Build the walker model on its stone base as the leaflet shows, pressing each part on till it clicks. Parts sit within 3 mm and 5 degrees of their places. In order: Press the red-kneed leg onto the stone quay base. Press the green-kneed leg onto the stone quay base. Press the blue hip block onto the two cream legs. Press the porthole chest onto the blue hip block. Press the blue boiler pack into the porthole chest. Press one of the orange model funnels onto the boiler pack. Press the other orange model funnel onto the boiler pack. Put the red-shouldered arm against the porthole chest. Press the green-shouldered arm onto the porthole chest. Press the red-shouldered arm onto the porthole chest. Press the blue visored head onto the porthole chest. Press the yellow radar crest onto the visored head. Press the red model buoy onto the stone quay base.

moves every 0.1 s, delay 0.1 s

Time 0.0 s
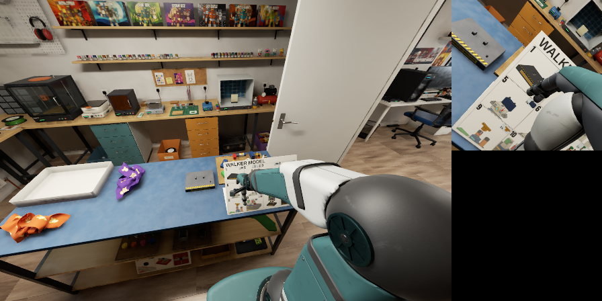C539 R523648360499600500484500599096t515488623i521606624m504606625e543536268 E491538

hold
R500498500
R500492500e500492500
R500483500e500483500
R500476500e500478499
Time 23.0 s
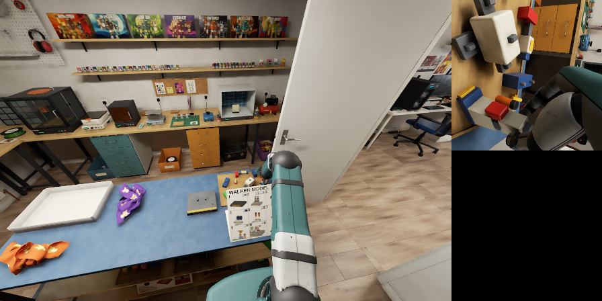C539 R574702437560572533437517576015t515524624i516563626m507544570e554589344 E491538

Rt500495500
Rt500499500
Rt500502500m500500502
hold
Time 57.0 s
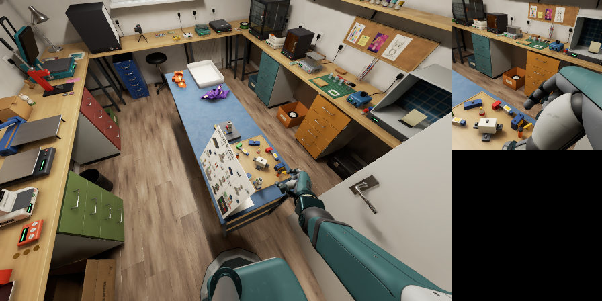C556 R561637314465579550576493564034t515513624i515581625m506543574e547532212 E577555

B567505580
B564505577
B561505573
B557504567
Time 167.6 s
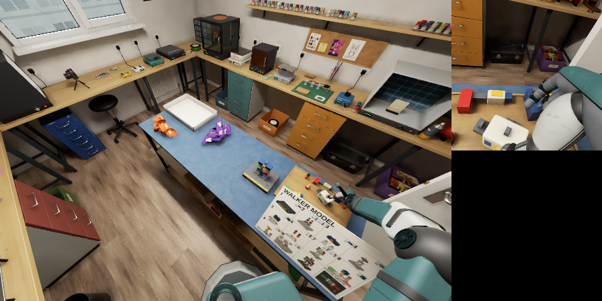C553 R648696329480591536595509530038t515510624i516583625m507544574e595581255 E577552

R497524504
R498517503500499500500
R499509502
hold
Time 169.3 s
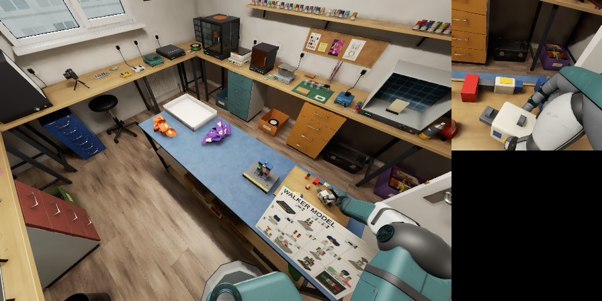C553 R647707331479591535594509532024t515519624i515573625m507544574e596589258 E577552

Rt500501500i500497500m500500499
Rm500500498
Rm500500497
Rt500502500
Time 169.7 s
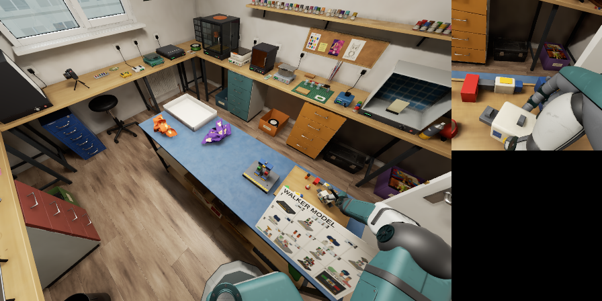C553 R647707331479591535594509532024t515519624i515572625m507544572e596589258 E577552

hold
hold
R500500499502502500500
R500500499503503501500t500502500m500500499
hold
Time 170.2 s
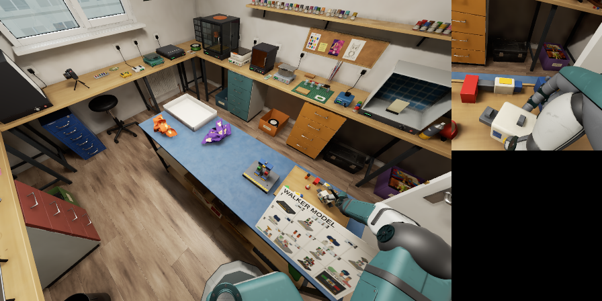C553 R647707331480591537595509531023t515520624i515572626m507544571e596589258 E577552

R500500500501501500500
hold
hold
Rt500504499i501495499
Rt500507499i501492499m500500498
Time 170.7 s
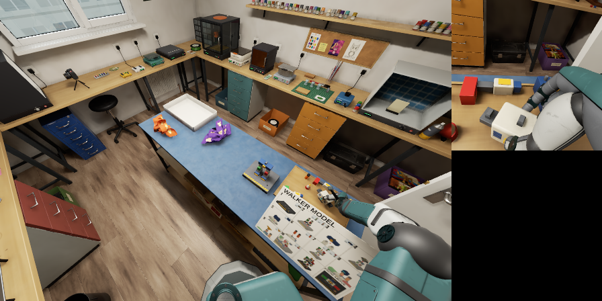C553 R647707331480590539595509529023t515520624i515572626m507544570e596589258 E577552

R500497500m500500497
R500494500t500508499i501491498
R500489500t501508499m500500497
R500487500m500500497
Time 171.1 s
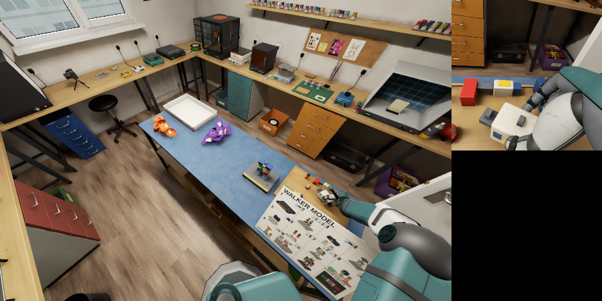C553 R647706331480590539595509529022t515520624i515571625m507544567e596588258 E577552

R500485500t501509499m500500497
R500486499
R500491499i501492499m500501498
R500496500
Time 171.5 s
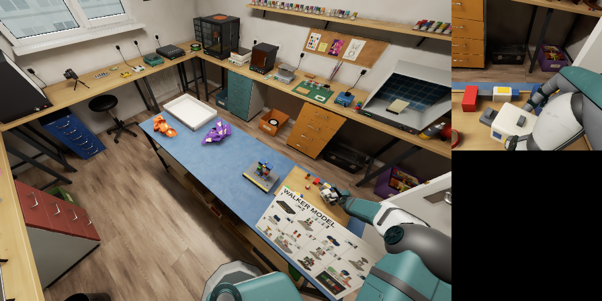C553 R647700331480590539595509529022t515520624i515571625m507544564e595584257 E577552

hold
hold
R496488503500499500500
R491477508500498500500
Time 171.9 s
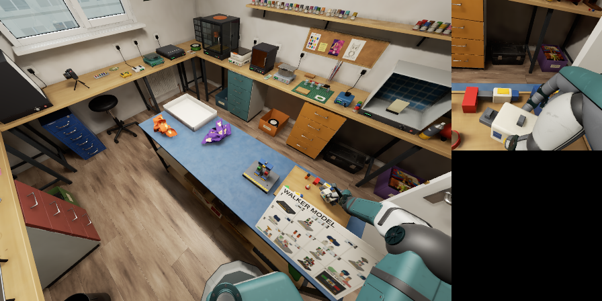C553 R647700331480590538595509529022t515521624i515572626m507545563e595583256 E577552

R481469516500496500500
R471468523500494500500
R464468529500492500500
R459470531500491500500
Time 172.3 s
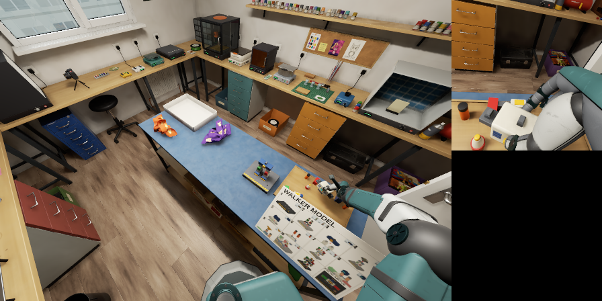C553 R638687338477590537593509536022t515521624i515572626m507545563e589576256 E577552

R455473532500491501500
R452475531500491501500
R450477530500491501500
R449478529500490500500
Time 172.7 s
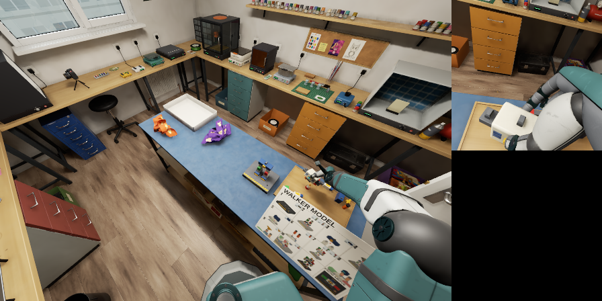C553 R619676351472590534588509547022t515521624i515572626m507545563e579570258 E577552

R447480527500490500500
R446481526500490500500
R445483523500491501500
R444485521500491501500
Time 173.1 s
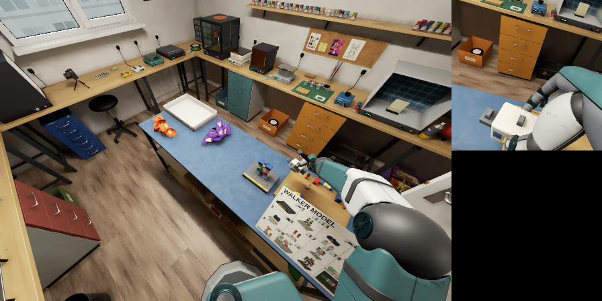C553 R598668362468590529580509559022t515521624i515572626m507545563e570567261 E577552

R443486519500490500500
R445488517500490500500
R450492514500492500500
R457497511500493501500
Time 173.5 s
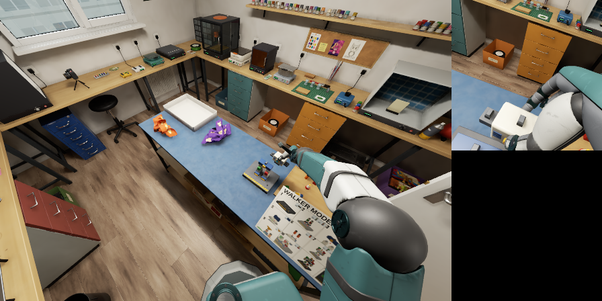C553 R576663369464590524571509569022t515521624i515572626m507545563e560565262 E577552

R469504507500495501500
R479509504500497500500
R489507502
hold
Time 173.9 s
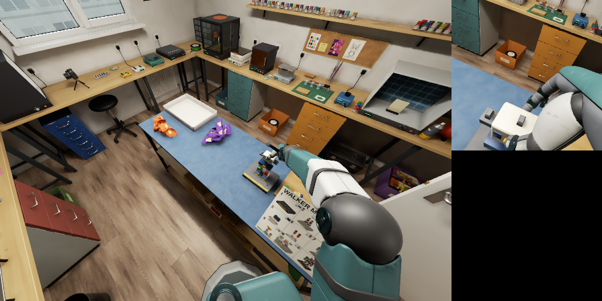C553 R564665371463590522567510574022t515521624i515572626m507545563e555566264 E577552

hold
R500500499500500500500
hold
hold
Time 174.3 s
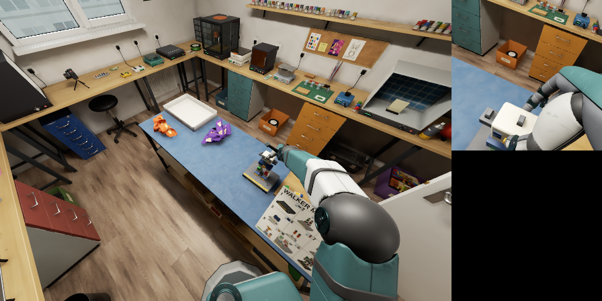C553 R564666371462590522567510574022t515521624i515572626m507545563e555567265 E577552

R500502499501500500500
R499505498
R500506499
R500504499
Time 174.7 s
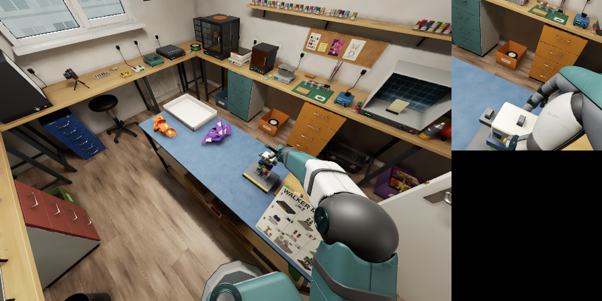C553 R563667371463590523567509574022t515521624i515572626m507545563e555567265 E577552

R500503499
R500502499
R500502500
hold
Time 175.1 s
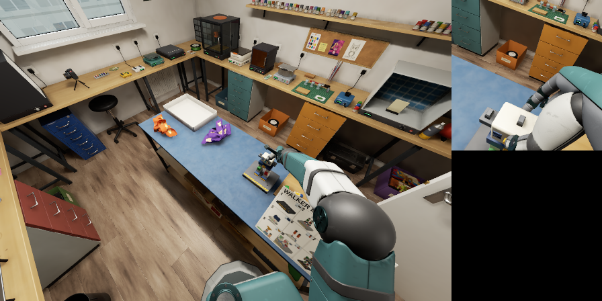C553 R563669371463590522567509574022t515521624i515572626m507545563e555568265 E577552

R500502500
R500502500
R500502500
hold
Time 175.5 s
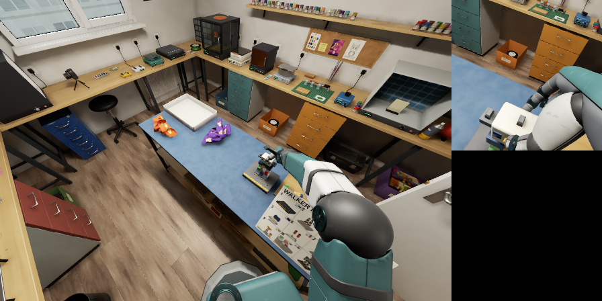C553 R563670371463590523567509574022t515521624i515572626m507545563e555568266 E577552

hold
R500499499
Rt502512498i502487497m500500501
Rt503527492i504473491m500500502
Rt505542483i506459481
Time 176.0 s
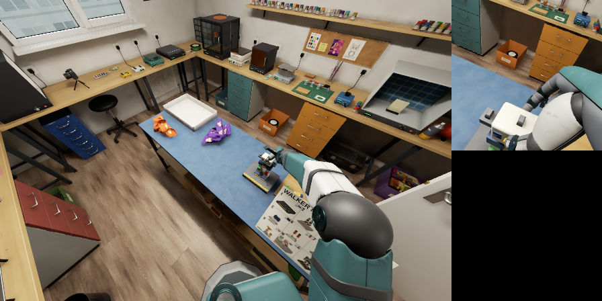C553 R563670371463590523567509574022t515521624i515572626m507545563e555568266 E577552

Rt506546479i507455477
Rm500500499
Rt506545479i507454476
hold
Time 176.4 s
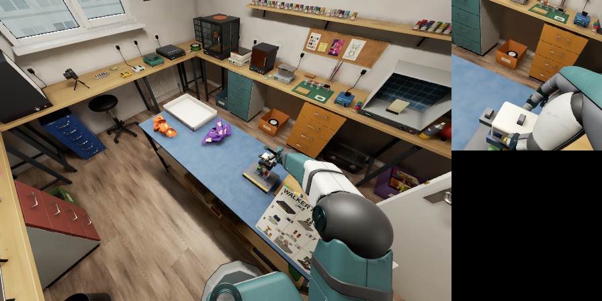C553 R564670371463590523567509574020t515523624i516571625m507545564e555568266 E577552

hold
R500501499502500500500
R500503498503501500500
R500506498
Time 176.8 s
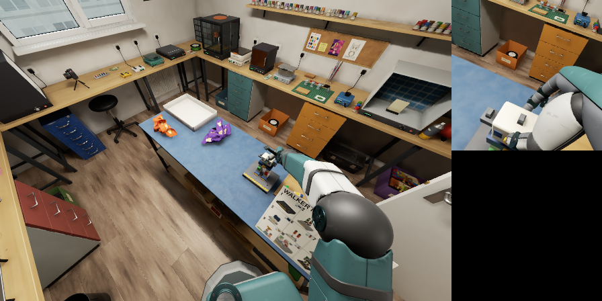C553 R563670371463590523567508574019t515524624i515572625m507545563e555568266 E577552

R500507499501500500500
R500508500
R500511499
R500513500
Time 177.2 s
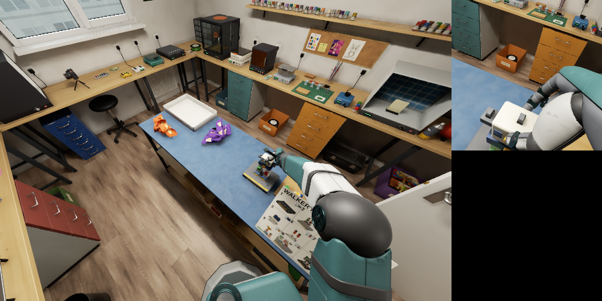C553 R564671371463589526567506574019t516524624i515571625m507545563e555569267 E577552

R500514500
R500514500
R500512499
R500507500
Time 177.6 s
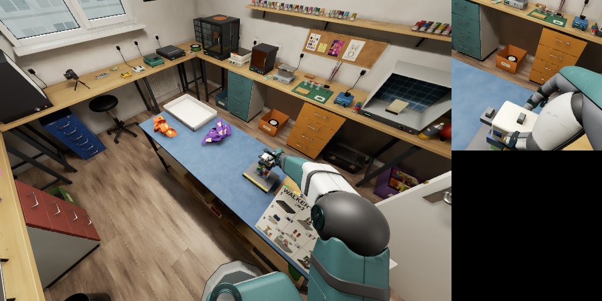C553 R563672372463589527567506574019t517524624i515571625m507545563e555569268 E577552

R500502500
R500499500
R500497500
hold
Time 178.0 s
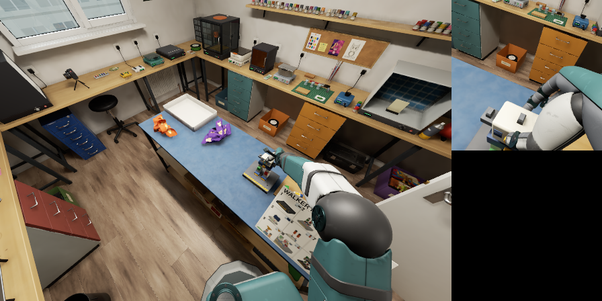C553 R563671371463589526567507574019t516524624i515572625m507545563e555568266 E577552

hold
Rt504535487i506463485
R500499500t501512497i502486497
Rt500499500i500501500
Rt500497500i500504500
Rt500496500i500505500
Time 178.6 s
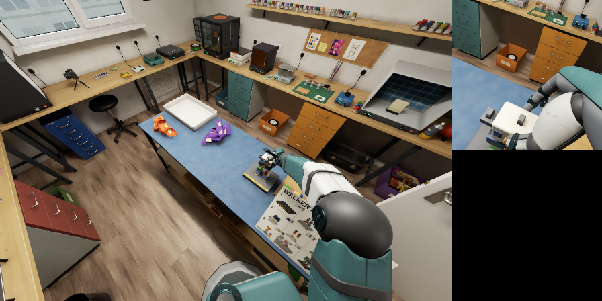C553 R563671371463589526567507574022t515522624i515573625m507545563e555568266 E577552

R500500499t500485500i500514500m500499505
Ri500511500m500500506
Rt500492500i500505500m500500506
R500498499t500499500m499500506
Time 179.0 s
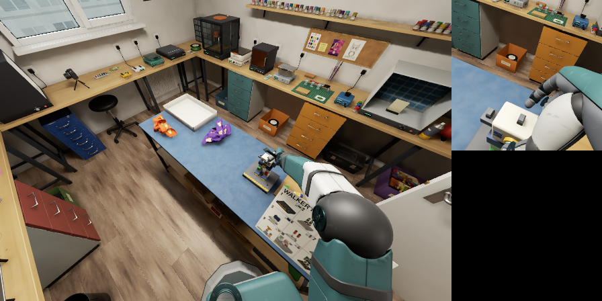C553 R563671371463589526567507574041t515509624i515585625m507544568e555568266 E577552

R498489497501499499500m499499505
R495480495502496497500
R488482494504490491500t500501500m500500502
R481490493507484486500t500505500i500495500
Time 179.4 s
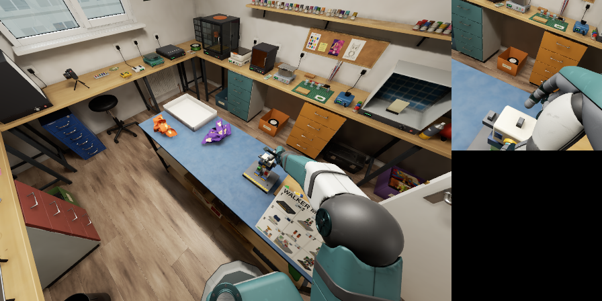C553 R562665370465590526564503577039t515509624i515584625m506543574e554565264 E577552

R476499493509480483500
R474504493510480481500i500495500
R472510492510480480500t500504500i500495500
R472514492511481480500i500495500
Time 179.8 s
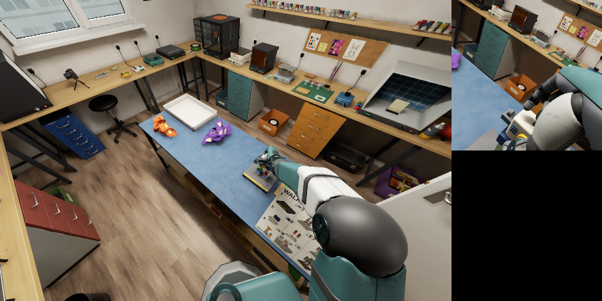C553 R553666367481593530538479590032t515514624i515579625m506544574e550562261 E577552

R471519492511481479500t500504500i500495500
R472524491511482479500t500504500i500494500
R472529491512483478500t500504500i500494500
R472534491513484478500t500504500i500494500
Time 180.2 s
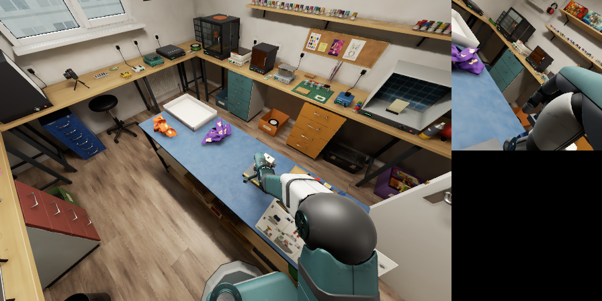C553 R543674364499591542504458591025t515518624i515573626m506544574e546565264 E577552

R473543491513485478500t500504500i500494500
R474550491513487479500t500504500i500494500
R479552494510490484500t500504500i500494500
R485551497507493489500t500504500i500494500
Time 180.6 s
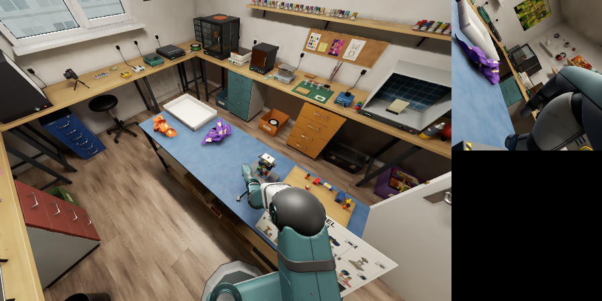C553 R533692361515579560470446579017t515523624i515566626m506544574e540580273 E577552

R491544500504496494500t500505500i501494500
R496535501t500505500i501494500
R498519501t500505500i501494500
R499506500t500505500i501494500
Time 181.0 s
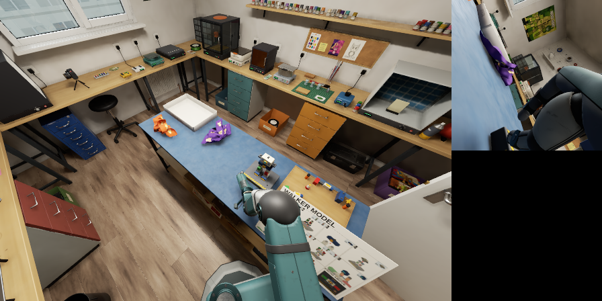C553 R530709361518575564463445575008t515528624i516559626m506544574e537598280 E577552

R500500500t500505500i501494500
Rt500505500i501494499
Rt500505500i500496499
R501505502t500505500
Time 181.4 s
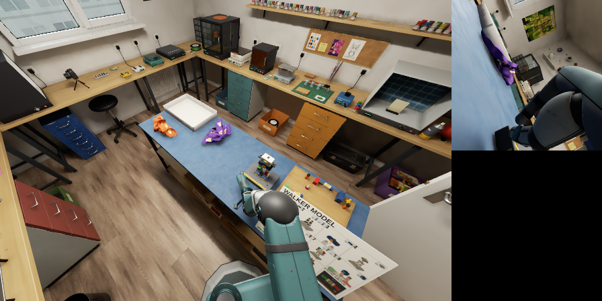C553 R530709361518575564463445575000t516534624i517552626m506544574e537600280 E577552

R502514506t500505500
R502520509500501500500t500505500
R502521509t500505500
R503515507t500502499
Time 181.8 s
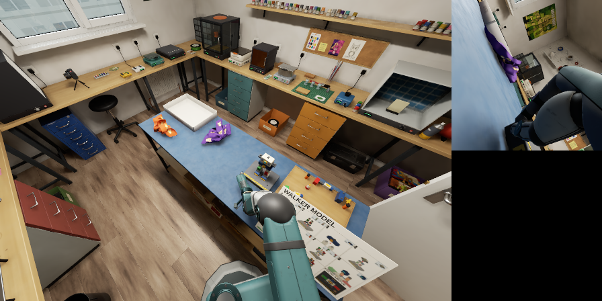C553 R531715364518575564463445575000t516538625i517551625m506544574e537605281 E577552

R505507507500501500500t500507498i501493498m500500499
R506502510t500505498i501495498m500500497
R505500513500501500500
R506500516t500505499i500498500m500500497
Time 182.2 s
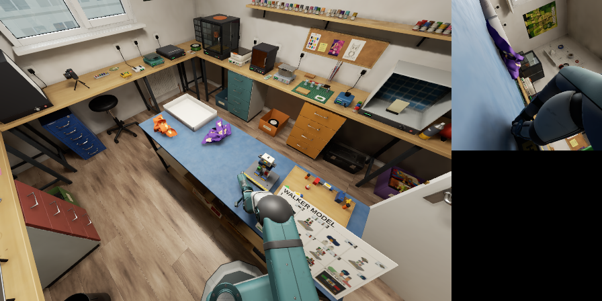C553 R532718368519575564464445575000t515538625i517548624m506544572e538610282 E577552

R508500519501501500500t500506499i499503501m500500499
R509500519501501500500t500509498i499503501
R508500517500501500500t502520493i502490496
R508499516500501500500t502526490i503484492m500500497
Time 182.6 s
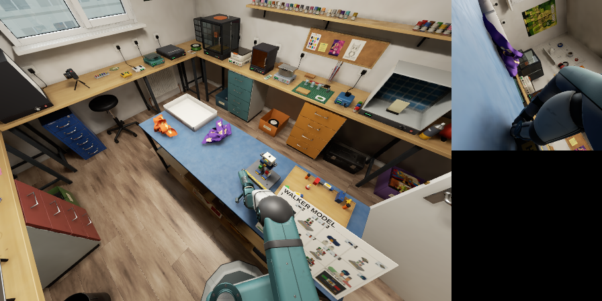C553 R534718373520575563465445576000t515537625i517547624m506544571e539613282 E577552

R507499515501501500500t500514496i500494498
R506499511t498509498i498498499m500500498
Rt499515495i500491496m500500499
Rt499504499i500502501m500500501
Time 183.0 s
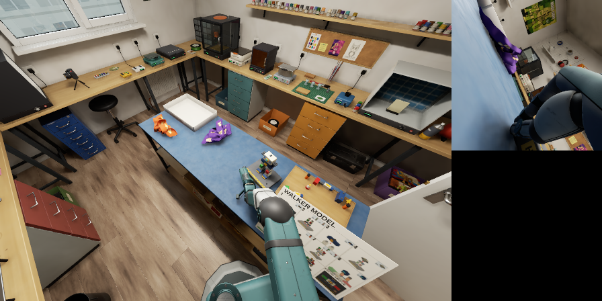C553 R536718377521575563466445576000t516538626i517548625m506544568e540615282 E577552

Ri500503501m500500503
Rm500500504
R499494500t499505499m500500504
R494483495500499500500m500500503
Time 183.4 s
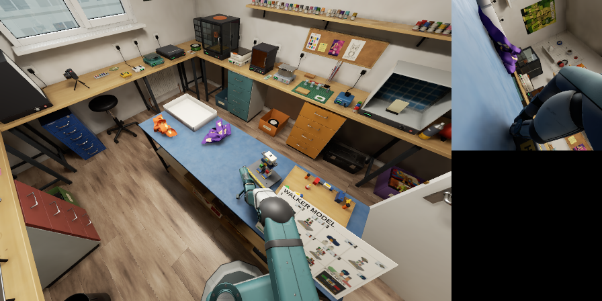C553 R536718378521575563466445576000t516538626i518549625m506544571e540615282 E577552

R491468491500498500500t499509498i500497499
R491455488t501514495i501490496m500500499
R495447490499499500500t501509497i501494498
R502442492498500500500t500490500i499514502m500500499
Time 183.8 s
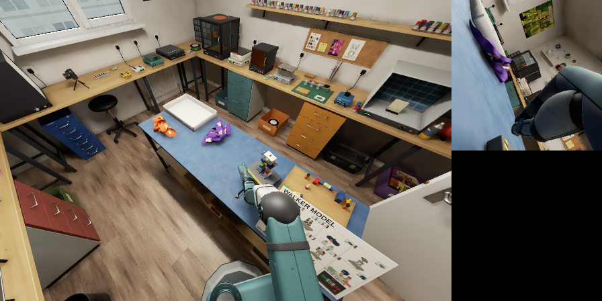C553 R533703374519574564464445575000t515540625i517550625m506544573e539602281 E577552

R512440495497502501500t501469500i498531502m500500502
R521441497495504502500t501463499i498542500
R530445499494506502500t500470499
R537449501493507503500
